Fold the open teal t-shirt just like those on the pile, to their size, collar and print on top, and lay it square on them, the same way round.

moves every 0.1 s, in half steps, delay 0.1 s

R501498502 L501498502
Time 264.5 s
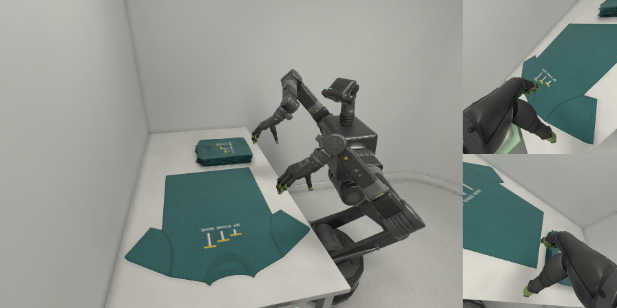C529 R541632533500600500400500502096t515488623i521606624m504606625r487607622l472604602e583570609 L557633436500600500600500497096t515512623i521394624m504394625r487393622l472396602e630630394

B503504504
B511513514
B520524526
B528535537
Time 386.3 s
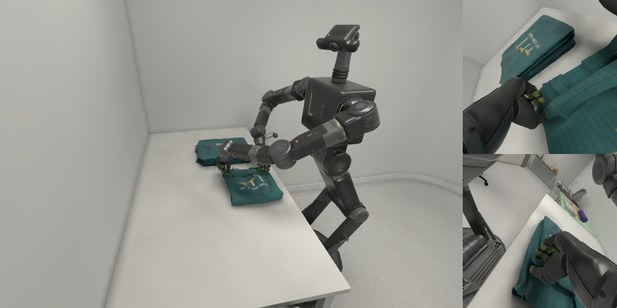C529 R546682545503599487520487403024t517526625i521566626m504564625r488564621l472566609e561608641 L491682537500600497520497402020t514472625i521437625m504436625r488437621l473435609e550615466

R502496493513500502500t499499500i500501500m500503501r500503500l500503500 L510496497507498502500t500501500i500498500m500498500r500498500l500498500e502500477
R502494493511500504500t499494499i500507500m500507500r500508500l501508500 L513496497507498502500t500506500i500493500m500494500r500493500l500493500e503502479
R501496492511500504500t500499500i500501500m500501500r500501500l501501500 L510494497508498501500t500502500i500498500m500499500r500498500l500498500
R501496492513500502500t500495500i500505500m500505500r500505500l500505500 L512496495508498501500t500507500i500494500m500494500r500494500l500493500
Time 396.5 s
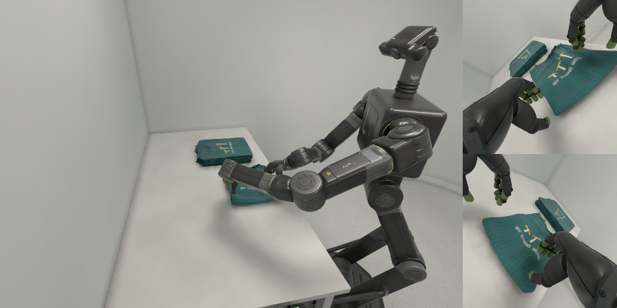C529 R548664490493599510439488578047t515515625i521577626m504577625r487578622l473580610e616642525 L501664475501599512497512401045t515483624i521423625m504423625r487422622l472420610e554607397

B483528465
B488518477
B494509489
hold
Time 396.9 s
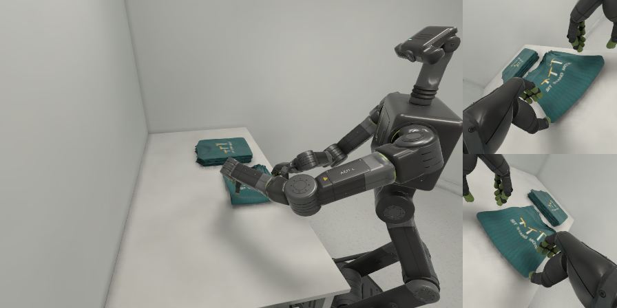C529 R555664487494599511448488584047t515515625i521577626m504577625r487578622l473580610e627642513 L506664476502599512486512402045t515483624i521423625m504423625r487422622l472420610e551607393

hold
hold
hold
hold
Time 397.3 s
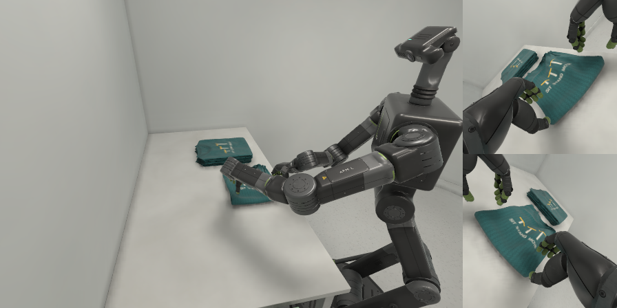C529 R555665488494599510448488585047t515515625i521577626m504577625r487578622l473580610e626642513 L506664478502599512486512402045t515483624i521423625m504423625r487422622l472420610e551607393

hold
hold
hold
R500506503 L503506503
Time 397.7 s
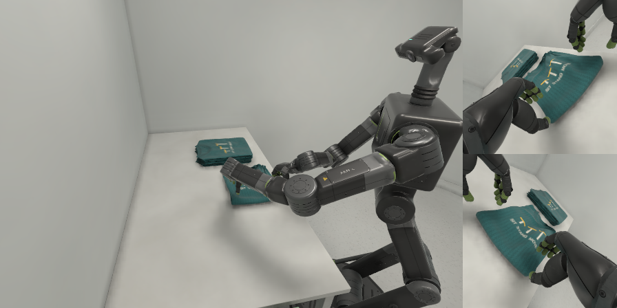C529 R555664487494599511448488584047t515515625i521577626m504577625r487578622l473580610e626642513 L506664477502599512486512402045t515483624i521423625m504423625r487422622l472420610e551607393

R500514503 L503514503
R500526503 L504524505
R498532504 L504532507
R498538504 L502538506
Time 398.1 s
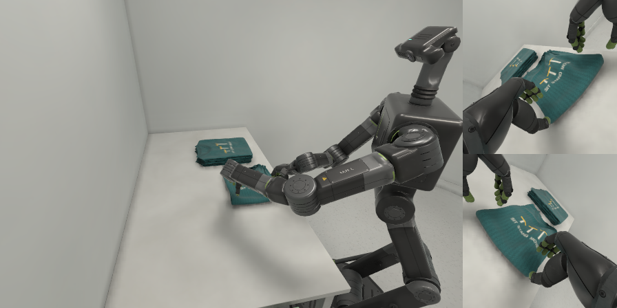C529 R554668487494599510448488584047t515515625i521577626m504577625r487578622l473580610e628643513 L506668477502599512486512402045t515483624i521423625m504423625r487422622l472420610e552609395

R498538504 L502540506498502501500
R501540504 L503538503
R501540504 L503540503
R503540503 L503538503501500502500
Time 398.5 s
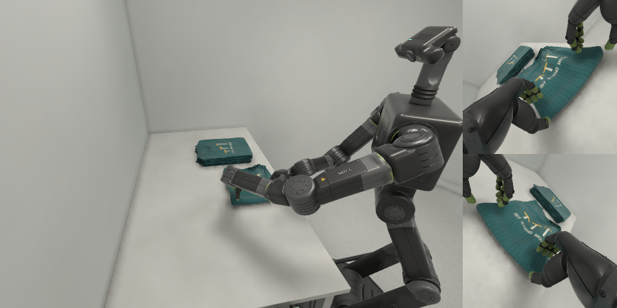C529 R554675488494599511448488584047t515515625i521577626m504577625r487578622l473580610e629644512 L506676478502599511485512402045t515483624i521423625m504423625r487422622l472420610e553612398

R503536503 L503536503
R503530500 L504530502
R503522500e501500502 L503520500
R503510500 L501508502
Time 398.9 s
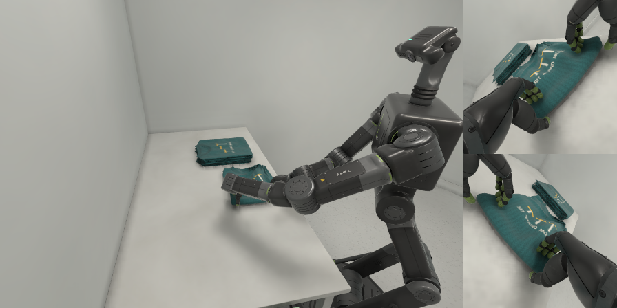C529 R554683488494599510448488584047t515515625i521577626m504577625r487578622l473580610e632645512 L506683478502599512485512402045t515483624i521423625m504423625r487422622l472420610e555615402

hold
hold
hold
L503498500
hold
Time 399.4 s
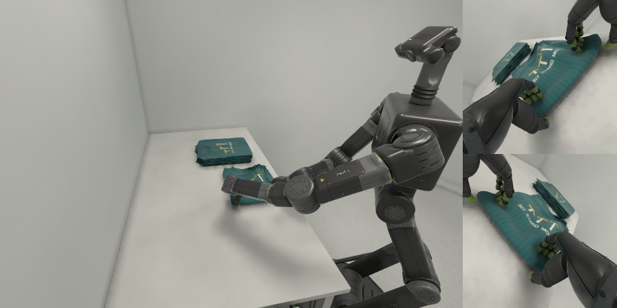C529 R554685488494599510448488584047t515515625i521577626m504577625r487578622l473580610e631645512 L506685479502599512485512402045t515483624i521423625m504423625r487422622l472420610e555615404

R501498502
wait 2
R503502503 L504500502
R503508503 L503508503
R503516503 L503514503
R501518502 L503518503
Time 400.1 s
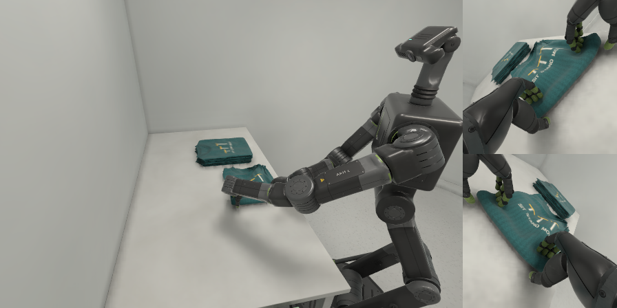C529 R553686489494599510448488584047t515515625i521577626m504577625r487578622l473580610e632645512 L506686479502599512485512402045t515483624i521423625m504423625r487422622l472420610e555616404

R501516502 L503516503
L504512502
Rt501501500 L503510500i500499500m500499500
hold
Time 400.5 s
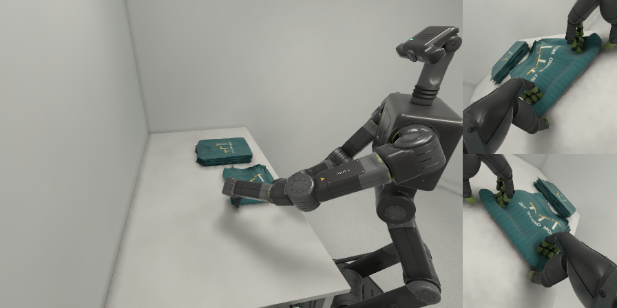C529 R553688488494599511448488584046t515516625i521577625m504577625r487578622l473580610e632645512 L506688479501599512485513402045t514484624i521424625m504424625r487422622l472420610e556616407

R500504503 L503508500t501500500
hold
R501506504500502500500 Lm500498501
Ri500501500
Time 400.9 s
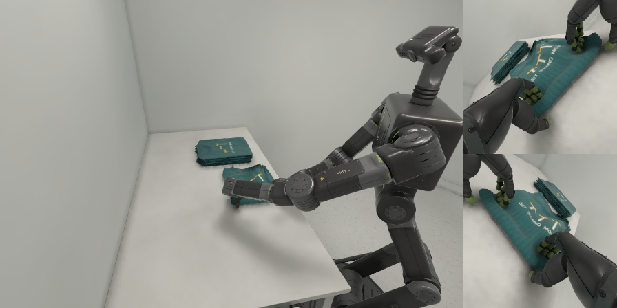C529 R553688489494599511448488585046t515516625i521577625m504577625r487578622l473580610e632645512 L506688479501599512485512402046t515484624i521423625m504423625r487422622l472420610e556616407

R503504503 Li500499501
L503506500t501500501
Rt501501500m500501501
R501506502t501501499
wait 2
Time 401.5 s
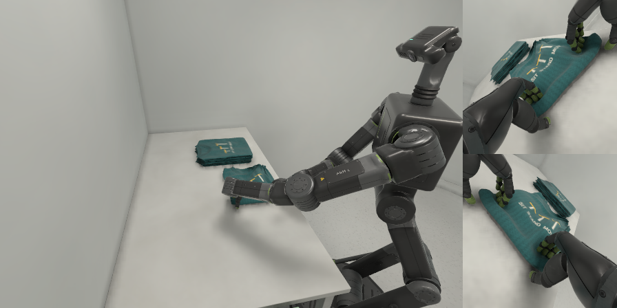C529 R553688488494599511448487585046t515517624i521577625m504577625r487578622l473580610e632645511 L506688479501599512485512402046t515483625i521423626m504423625r487422622l472420610e556616407

hold
Rt500499500
Li500500499
R501506504t500499501
Rt500501501i500499500m500499500r500496500l500496500 Lt500497499i500503499m500500501r500505500l500504500
Rt500508500i500495500m500497500r500494500l500493500 Lt500492499i500505500m500502500r500507500l500506500
Rt501516497i500491499m500495499 Lt501486497i500509499m500503499
